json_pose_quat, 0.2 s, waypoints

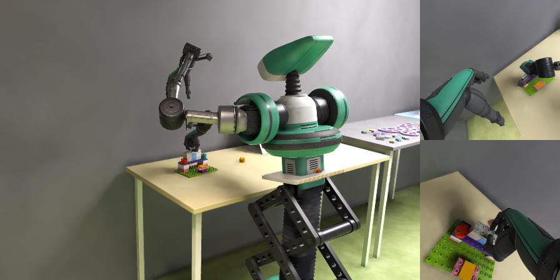R 628 116 842, 1 1 -100, 99 13 1, 3, tips 17 34 103, 18 61 105, 6 44 74, -10 40 66, -21 39 60. L 484 261 1166, 0 0 -100, -100 0 0, 96, tips 15 12 123, 21 -106 124, 4 -106 125, -13 -107 122, -28 -104 102. Base. Camera -1095 1209 1428, 79 -56 -25, -57 -82 2
{"right": {"position": [0.628, 0.116, 0.842], "rotation": [0.001, 0.659, 0.752, 0.008], "gripper": 0.003, "thumb": [0.017, 0.034, 0.103], "index": [0.018, 0.061, 0.105], "middle": [0.006, 0.044, 0.074], "ring": [-0.010, 0.040, 0.066], "little": [-0.021, 0.039, 0.060]}, "left": {"position": [0.484, 0.261, 1.166], "rotation": [0.002, -0.707, 0.708, 0.001], "gripper": 0.096, "thumb": [0.015, 0.012, 0.123], "index": [0.021, -0.106, 0.124], "middle": [0.004, -0.106, 0.125], "ring": [-0.013, -0.107, 0.122], "little": [-0.028, -0.104, 0.102]}, "base": [0.000, 0.000, 0.000]}

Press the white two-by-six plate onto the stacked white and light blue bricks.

{"right": {"position": [0.628, 0.115, 0.837], "rotation": [-0.003, 0.660, 0.751, -0.002], "gripper": 0.001, "thumb": [0.018, 0.036, 0.104], "index": [0.018, 0.059, 0.106], "middle": [0.006, 0.044, 0.071], "ring": [-0.010, 0.040, 0.063], "little": [-0.021, 0.039, 0.057]}, "left": {"position": [0.488, 0.263, 1.164], "rotation": [0.000, -0.707, 0.708, 0.002]}}
